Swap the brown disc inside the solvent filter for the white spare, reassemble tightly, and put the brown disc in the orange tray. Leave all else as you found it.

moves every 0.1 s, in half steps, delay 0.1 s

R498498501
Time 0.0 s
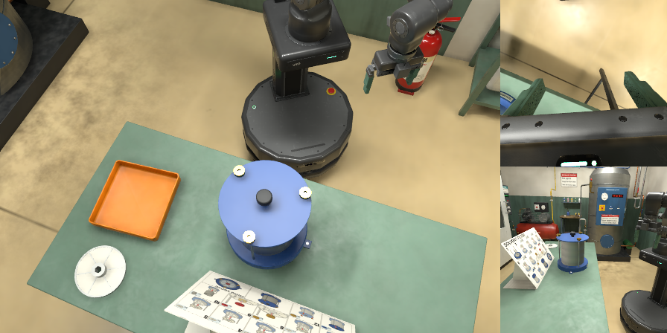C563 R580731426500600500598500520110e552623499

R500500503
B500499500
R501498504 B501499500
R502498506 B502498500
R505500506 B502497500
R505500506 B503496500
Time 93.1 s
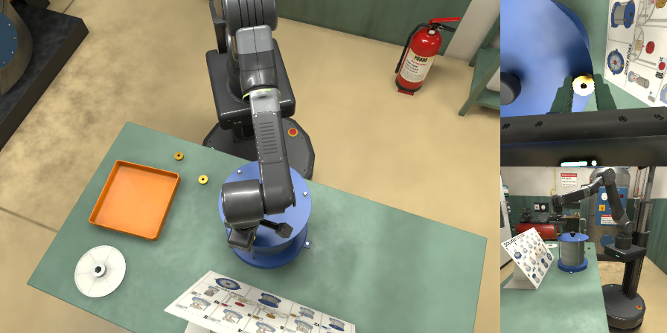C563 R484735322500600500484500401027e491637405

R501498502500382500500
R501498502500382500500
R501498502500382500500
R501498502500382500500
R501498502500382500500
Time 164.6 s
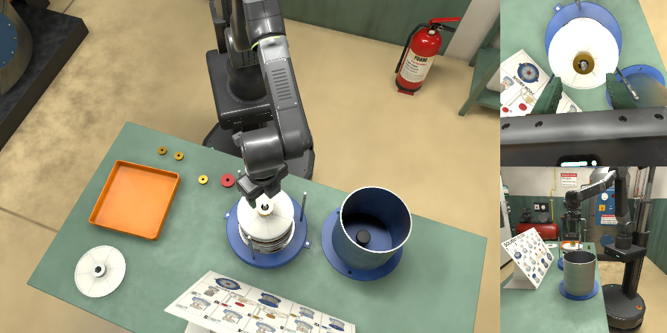C563 R494734345500600501580499560060e493628423

R498566504
R500546503500500500500
R500532503500500500466
R500516503
hold
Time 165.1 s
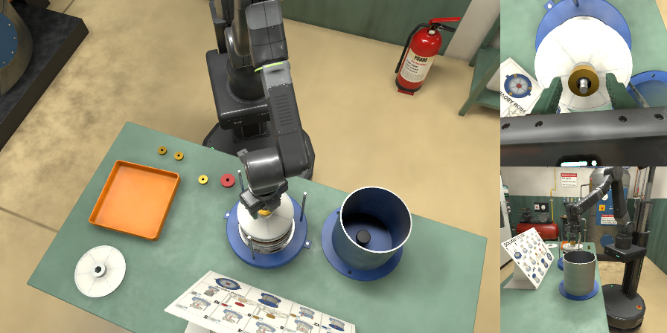C563 R494749345500600500581500559059e495631416

hold
hold
hold
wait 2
R498476501
R498452501
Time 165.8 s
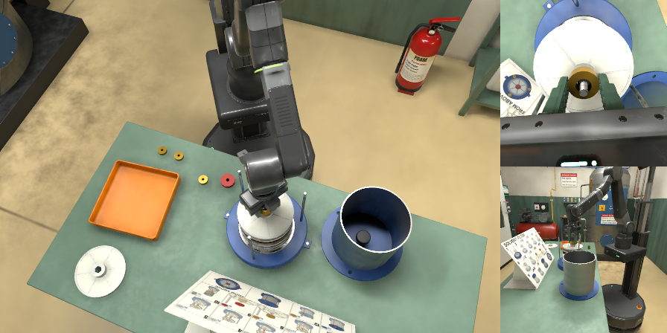C563 R494748345500600500581500559040e494630417

R500430503500504500500
R497424500500508500500
R472446486500514500500
R441482472500522500500
R421524459500524500500
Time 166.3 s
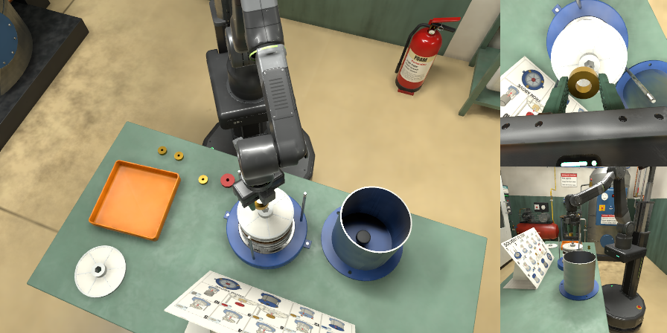C563 R487734342500600500587500550040e491628422

R413554455500522500500
R410568455500520500500
R409568456498520501500
R409568456498520501500
R410568455498520501500
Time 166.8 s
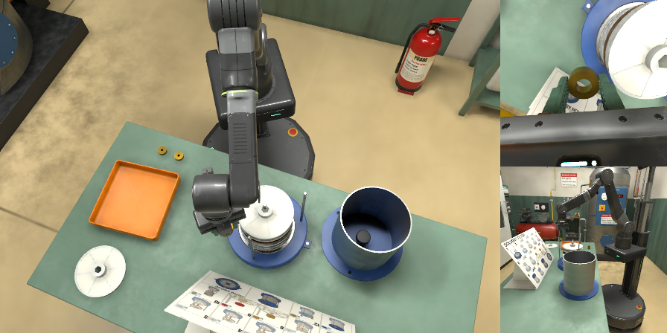C563 R463751329501600501595499532040e482639402

R410568455498520501500
R412568457498520501500
R412568457498520501500
R410568455498520501500
R410568455498520501500
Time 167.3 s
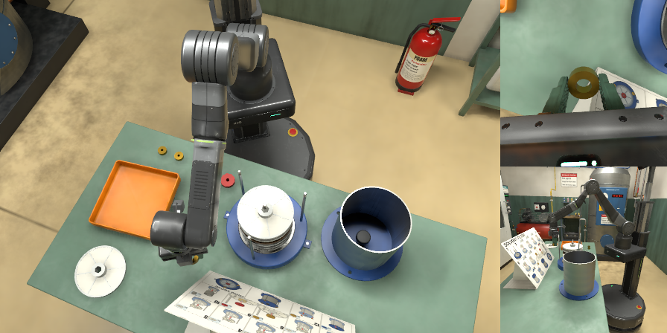C563 R439770317501600500599499513040e468656385

R414568457498520501500
R431564465498518501500
R451558475498516501500
R475546487
R493534498
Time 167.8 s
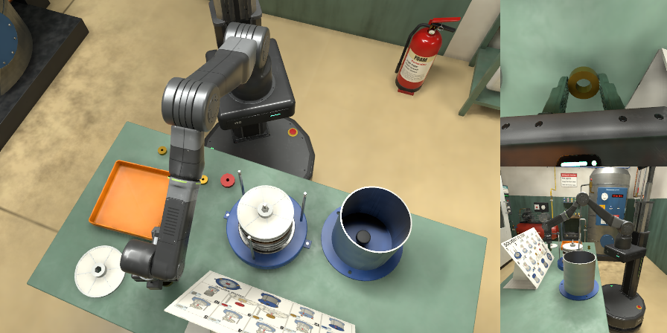C563 R422787308501600500600499498040e458674375

R501528502
R502524503500502500500
hold
R503502500500500500500
hold
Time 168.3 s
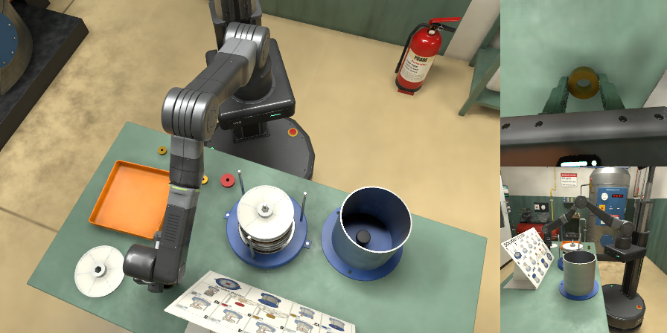C563 R422792308500600500600500497040e458677373

hold
hold
hold
R501500502500500500519
hold
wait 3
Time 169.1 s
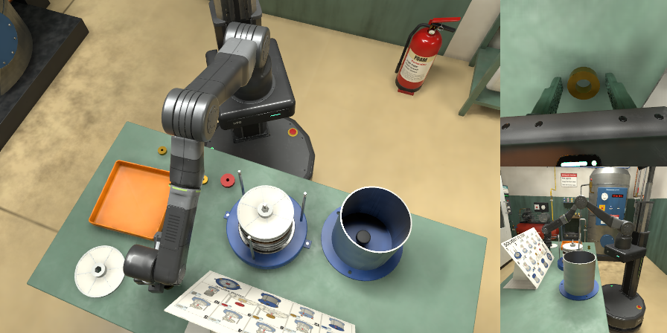C563 R422793308500600500600500498059e458678373

hold
R501484502
R501462502
R516440511500498500500
R540424523500496500500
R563416533
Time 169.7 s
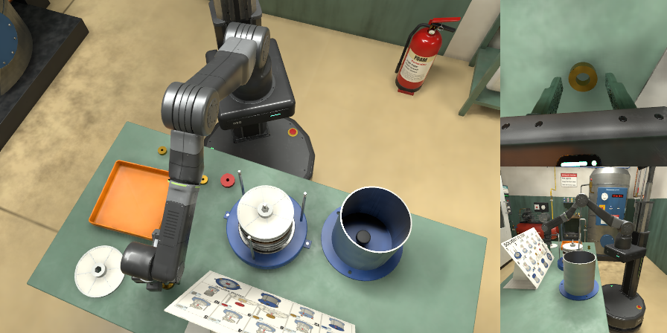C563 R425784309500600500600500499059e461669377

R576416540500496500500
R581420544500496500500
R582420545500496500500
R582420545502496499500
R584420544502496499500
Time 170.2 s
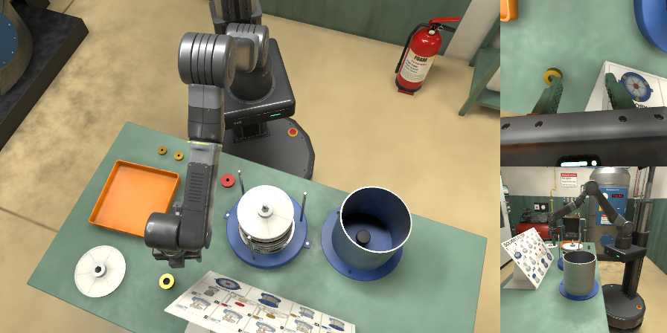C563 R445762320500600499600500502059e474647393

R584420544500496500500
R584420544500494500500
R584420544
R583420543502496499500
R583420543502496499500
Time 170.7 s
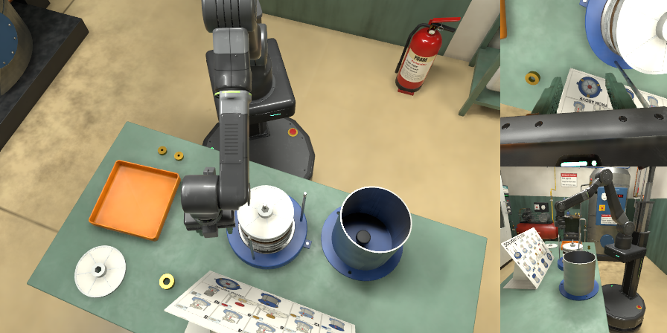C563 R467740332500600499600500506059e485633412

R583420543502496499500
R584426544502494499500
R586438547502494499500
R573484540500494500497
R543554523500494500497
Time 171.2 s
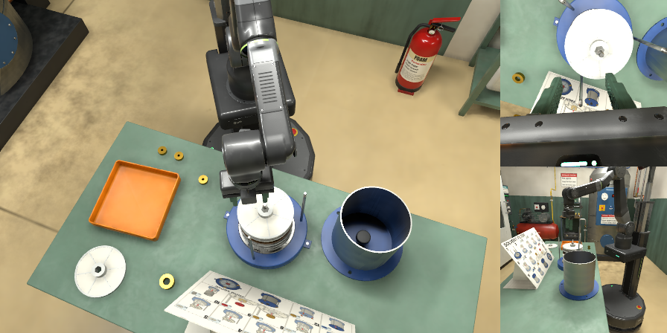C563 R490722343500600499599500511059e491625429

R516598508
R503604500502498499500
R501588502
R500570503
R500552503
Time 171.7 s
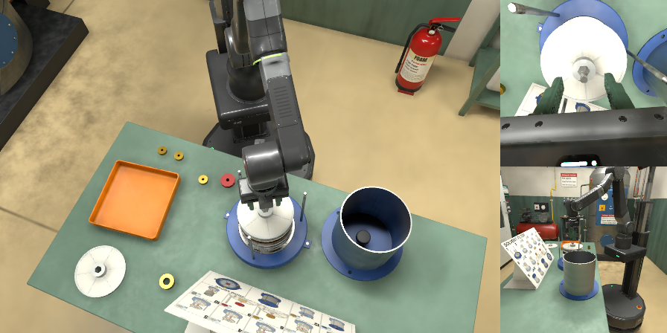C563 R494745345500600501599500514056e494630417

R500538503
R500522503498500501468
R500508503
hold
hold
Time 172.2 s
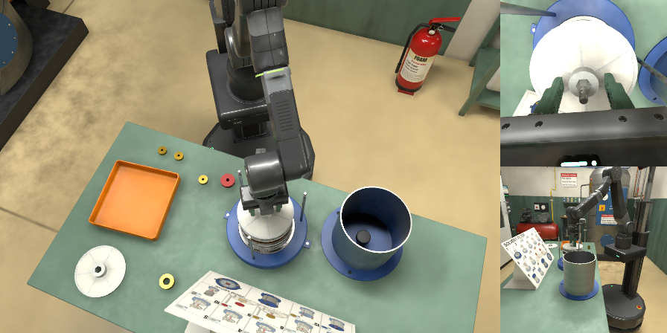C563 R494753346500600500599500514043e495632414

hold
hold
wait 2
R498474501
R498450501
R501432502
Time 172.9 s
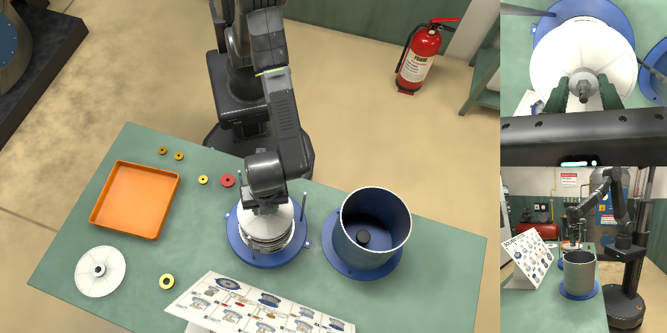C563 R494749345500600500599500514040e495630417

R498422501
R496408501
R486402501502498499500
R446420496
R404448490
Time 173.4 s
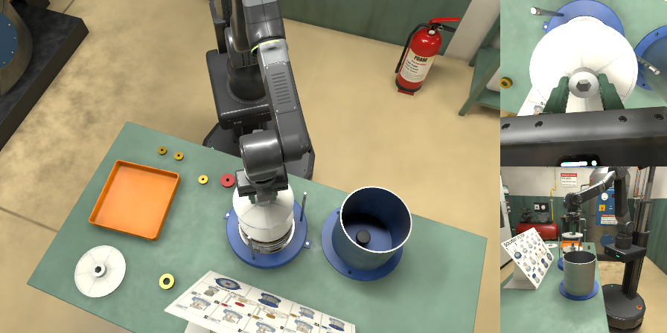C563 R491727345500600500599500515040e490625428

R380482488500498500500
R380512488
R400554491
R421588492
R435608494
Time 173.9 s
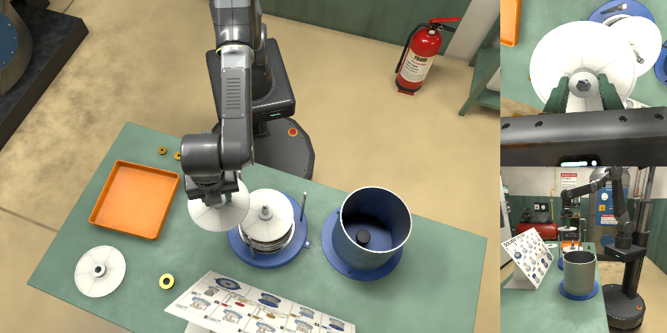C563 R462730342501600501599499516040e481629419

R444616495498498501500
R449618496
R450618498498498501500
R450616498
R450614498
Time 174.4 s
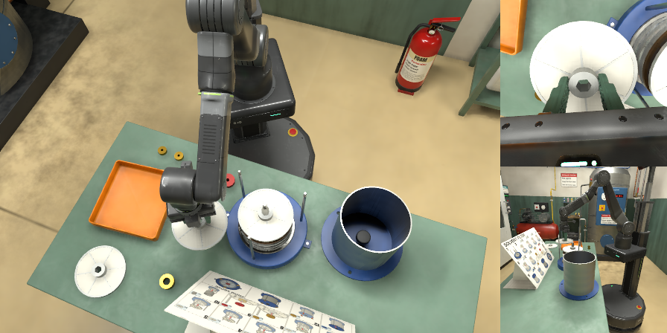C563 R447762340500600500599499517040e472641400

R459606499
R469592499500498500500
R484568499
R497544502
R502530503
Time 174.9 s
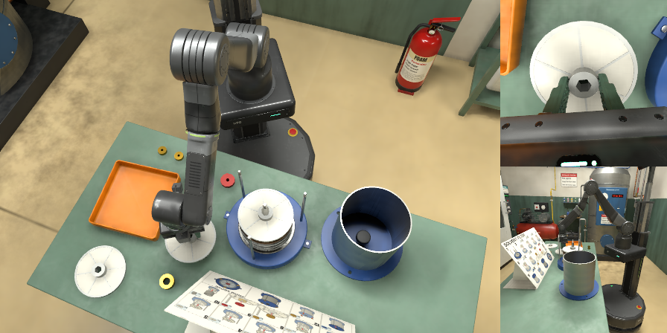C563 R438786338501600501598499518040e466654387

R502526503
R501516502
hold
hold
hold
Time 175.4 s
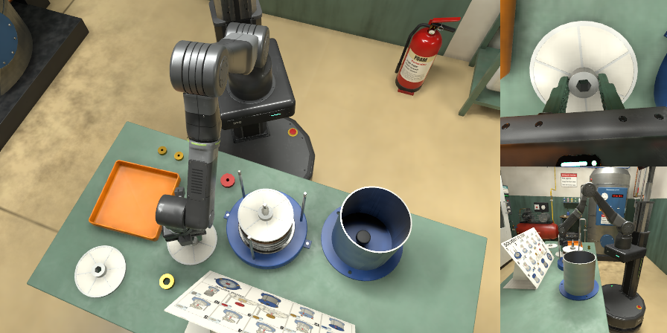C563 R438790339500600500598500518040e465656385

hold
R502500503500500500517
hold
hold
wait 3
R501484502
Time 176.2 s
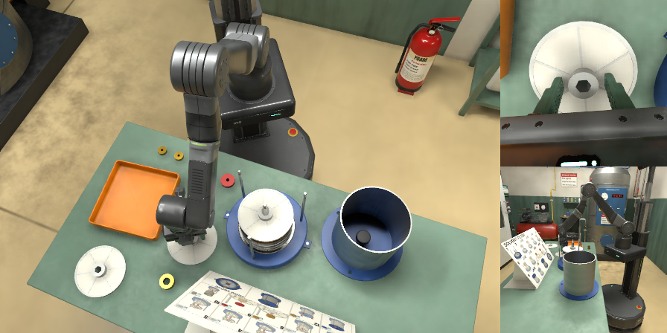C563 R438791339500600500598500518057e466657385

R501462502
R515438503
R539418505
R560406507500502500500
R573404510
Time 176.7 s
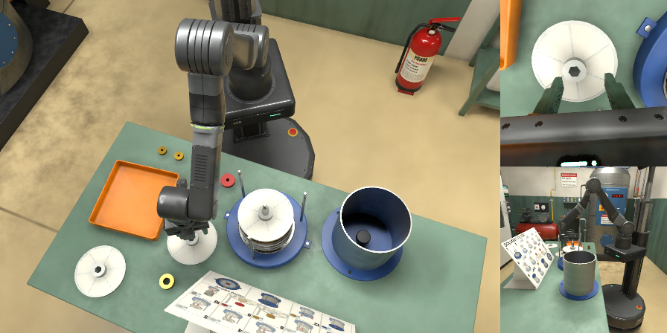C563 R445773339500600500598500517057e472645395

R578406511
R578406511
R578406511500502500500
R578404511
R578404511
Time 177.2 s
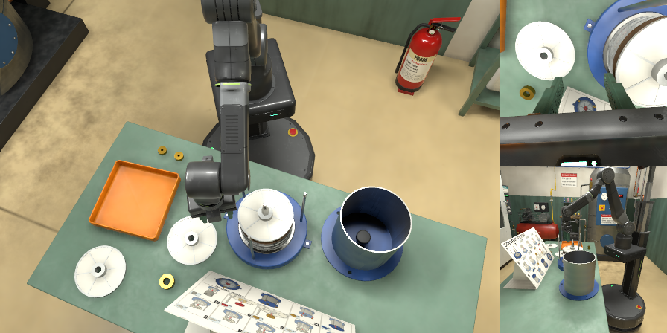C563 R467748342500600500599500516057e484632413

R577406509
R576406510502502499500
R576406510
R573436510
R567488509
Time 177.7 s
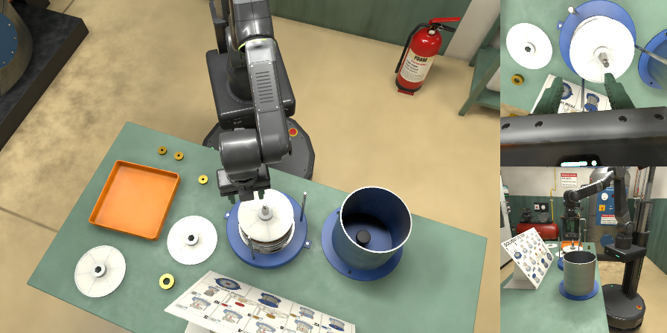C563 R487724345500600500599500515057e490625428

R548544506500502500500
R522586503
R504600502
R498594501
R498580501
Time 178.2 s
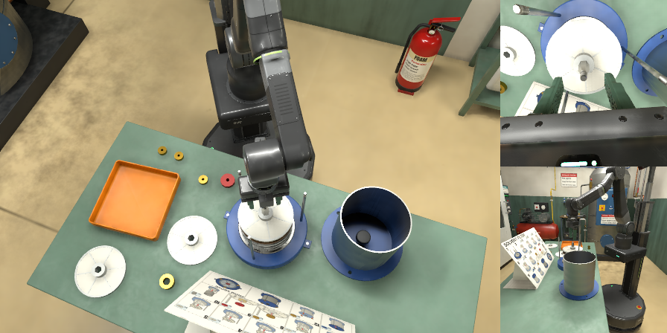C563 R494745345500600500599500514057e494630419

R500568503
R500552503
R500538503
R501522502499500498467
R501510502
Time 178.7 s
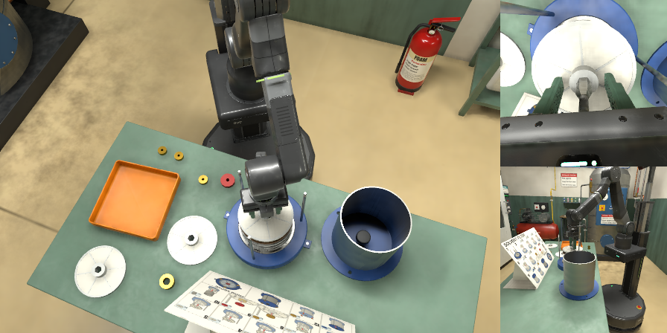C563 R494758345500600500599500514057e496634411

hold
hold
R498498501
hold
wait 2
R500474503
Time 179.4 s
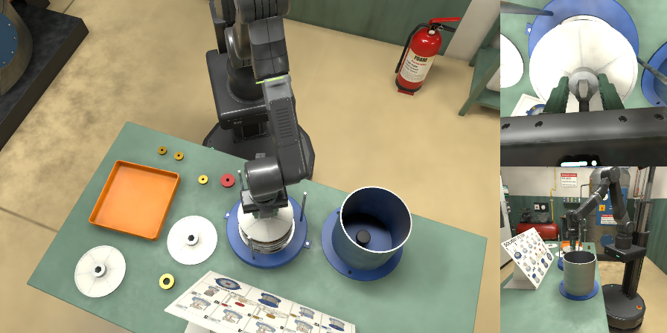C563 R494759345500600500599500514040e496634411

R500450503
R500434503
R500428500
R500422500
R501418502
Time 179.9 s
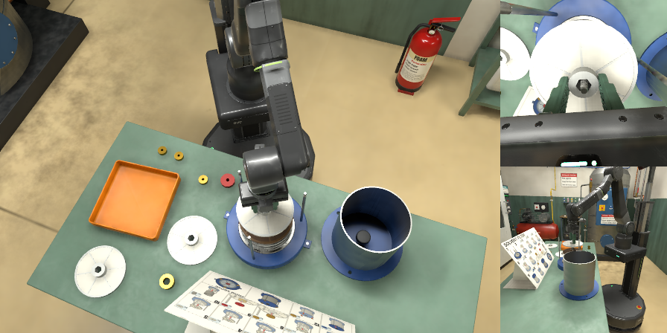C563 R494744345500600500599500514040e494629421

R500406503
R506394501
R533400497
R566422490501498502500
R596464484
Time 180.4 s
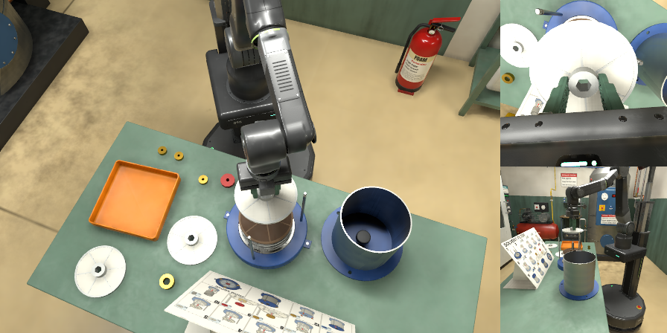C563 R498718345500600500599500514040e494625430

R615500483
R621518483
R621520483499498498500
R619520482
R619520482
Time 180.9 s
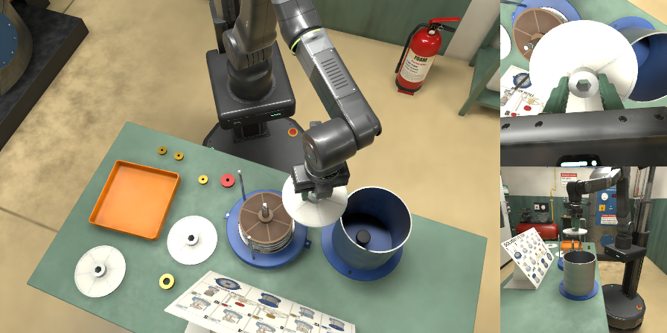C563 R530719340499600500599501516040e507630423

R619520482
R621520483
R619520482499498498500
R619522482
R619520482
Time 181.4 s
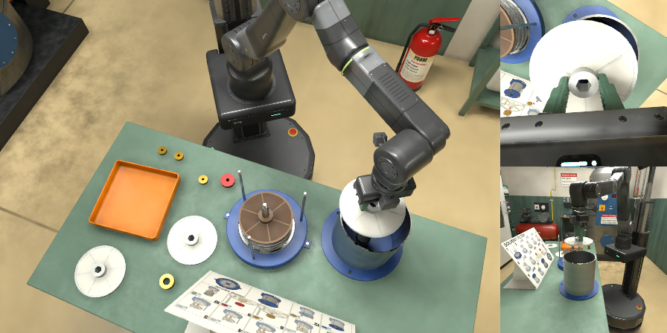C563 R563725335499600500599501517040e525641414

R619520482
R617520482
R617522482500498497500
R612534482
R606548484
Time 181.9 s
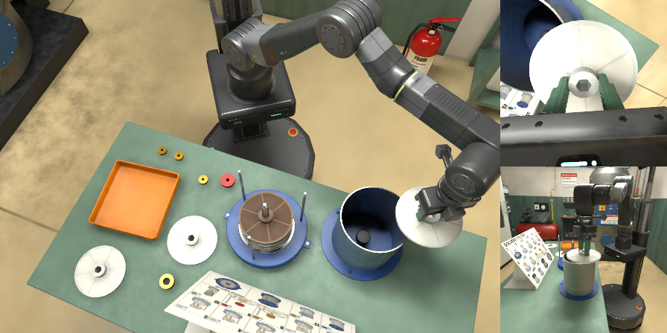C563 R596731330500600500598500518040e546662405

R590570487
R570590489499498498500
R544608494
R520616497
R504620499
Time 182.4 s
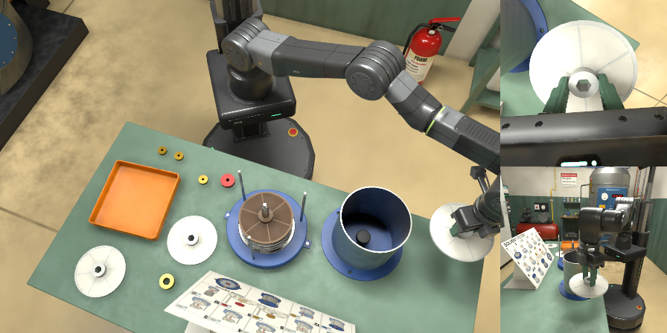C563 R616755327500600500598500519040e559686399

R500618500500498500500
R498606501
R497590502
R496562501
R496540501
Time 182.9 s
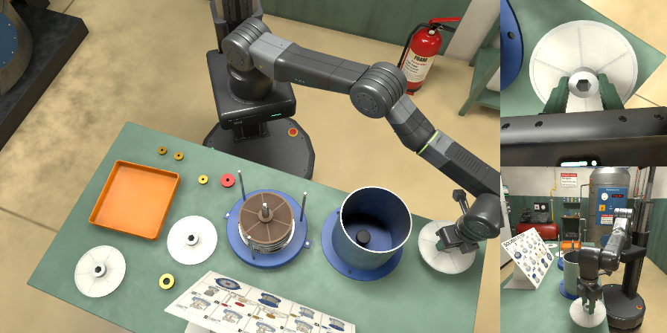C563 R616784327500600501598500520040e562698397

R498526501
R497524502
R498512501
hold
R497498502
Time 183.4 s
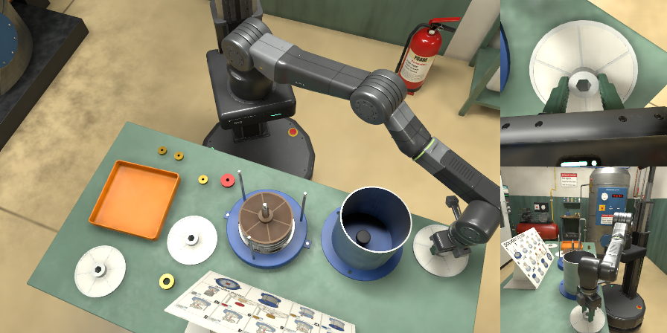C563 R616791327500600500598500519040e562701396

R497498502
R498498501500500500517
R498498501
hold
hold
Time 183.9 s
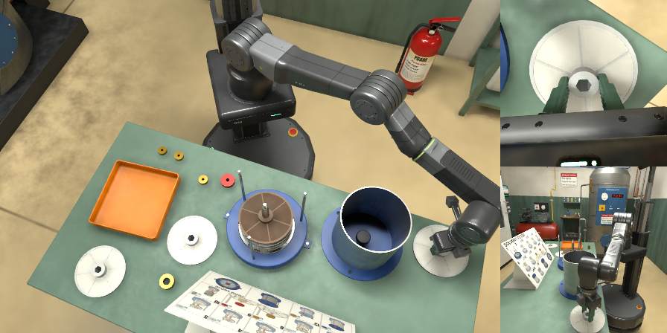C563 R616791327500600501598500519040e562701396

hold
hold
R498494501
R498474501
R497448502
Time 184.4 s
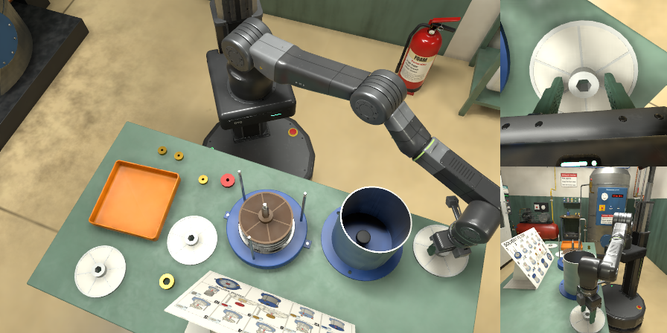C563 R616790327500600501598500519057e562700396

R497414502
R498390501
R498376501
R497376502500502500500
R494374502
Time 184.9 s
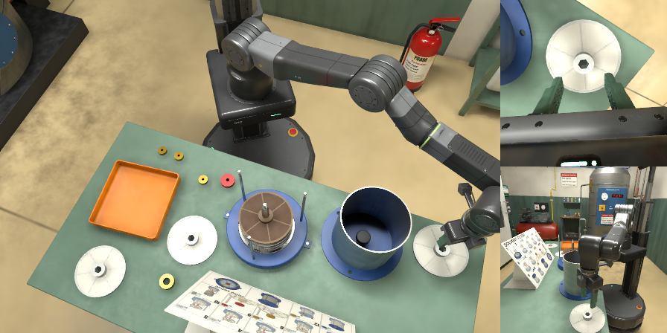C563 R616764327500600500598500519057e559687399

R487376502
R469380506
R452386509500502500500
R428398512
R411414515
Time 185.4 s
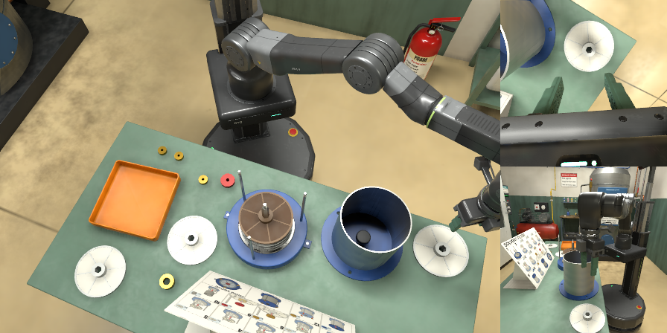C563 R609732328500600500598500518057e551669403

R396430519
R389444519
R385450520500502500500
R385454520
R382460520
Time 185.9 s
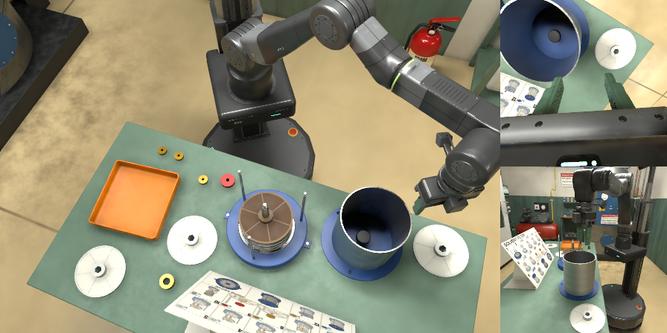C563 R580715332501600500599499517057e530644413

R380466521
R377474521
R377482521501502502500
R376492522
R376500522
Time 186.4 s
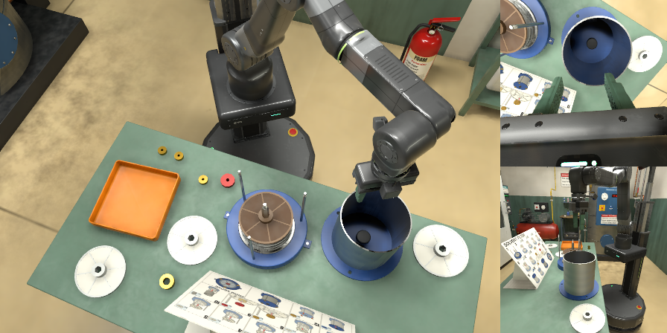C563 R547709337501600500599499516057e511631422

R376510522
R377516521
R379518519498502501500
R380520521
R383530521
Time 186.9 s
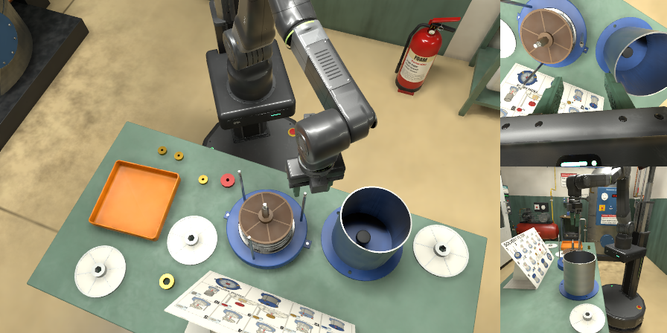C563 R514713342501600500599499515057e497625430

R395544520
R427574513501502502500
R462602506
R487612502
R497604502
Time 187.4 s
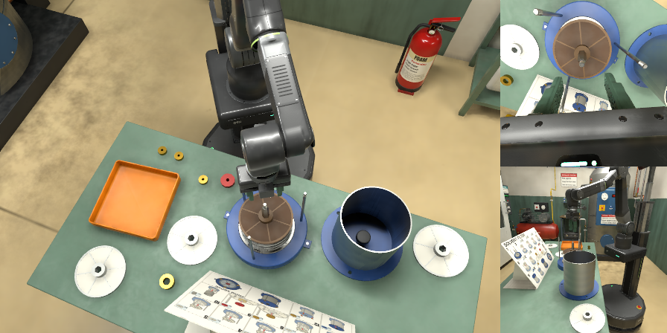C563 R494732345500600501599500514057e493627424

R500594503
R501586502
R501576502
R500562503
R500546503
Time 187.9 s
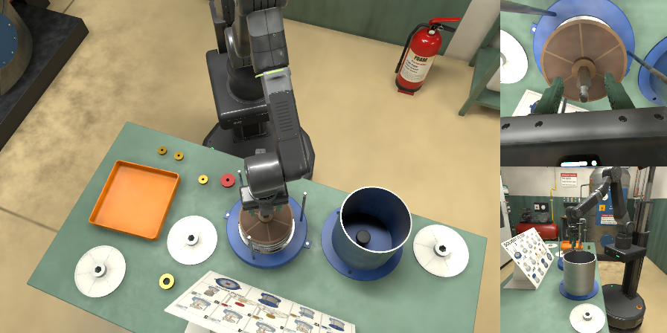C563 R494756345500600501599500514057e496634411

R500532503499500498467
R500516503
hold
hold
hold
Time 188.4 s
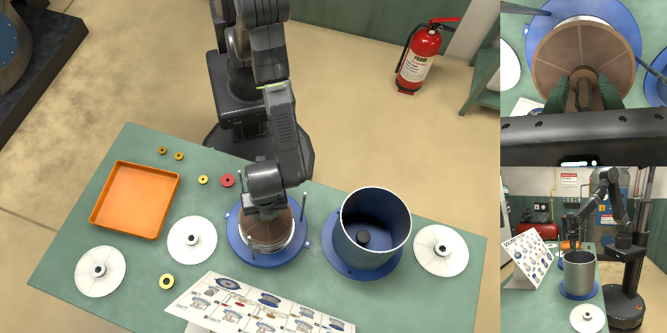C563 R494762345501600500599499514040e496636408

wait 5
R501498502
hold
hold
hold
R500474503
R500448503
R500426503
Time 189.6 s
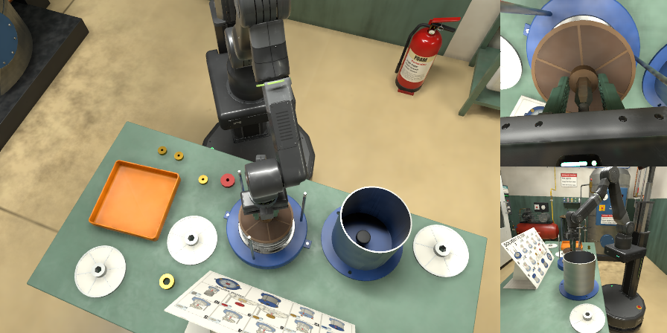C563 R494757345501600500599499514040e496633412

R501416502
R501410502
R498410501
R497402502
R485400507
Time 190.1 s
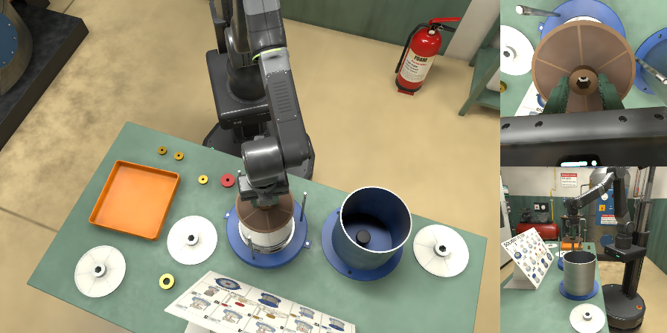C563 R494733345501600500599499514040e493627425

R447422516500498500500
R408454525
R387474530
R383484534501498502500
R381494535
